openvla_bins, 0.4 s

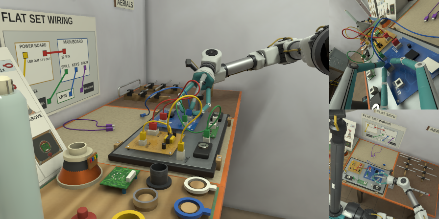R 84 -2 826, -34 65 -68, -15 67 73, 17, tips 0 -5 198, 20 14 200, -13 8 201. Base. Camera 1042, 1 -96 -29

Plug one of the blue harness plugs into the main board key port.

128 128 128 128 128 128 19 128 121 133 128 128 128 130 127 128 128 128 128
